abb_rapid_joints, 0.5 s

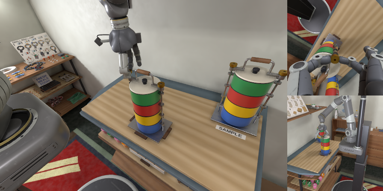R joints 28 10 24 126 -19 53 -47, 465 -36 309, 0 0 -100, 85 53 0, 20, tips 0 -24 157, 30 96 176, 0 19 160, -30 95 176. Torso joints 866. Base. Camera 115 -411 582, 58 52 -62, 60 -79 -11
MoveAbsJ [27.6,9.6,23.9,125.7,-19.4,53.2,-46.5], vmax, fine, tool0;
g_MoveTo 19.6;
Set_thumb [0.0,-23.6,157.3];
Set_index [30.3,95.7,176.2];
Set_middle [0.0,19.3,159.5];
Set_ring [-30.3,94.5,176.3];
Set_torso [866.2];
Set_base [0.0,0.0,0.0];

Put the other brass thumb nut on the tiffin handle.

MoveAbsJ [27.1,11.0,23.7,126.4,-19.6,50.8,-45.0], vmax, fine, tool0;
g_MoveTo 4.8;
Set_thumb [0.0,-13.0,152.3];
Set_index [30.3,95.3,176.3];
Set_middle [0.0,0.6,149.6];
Set_ring [-30.3,94.2,176.4];
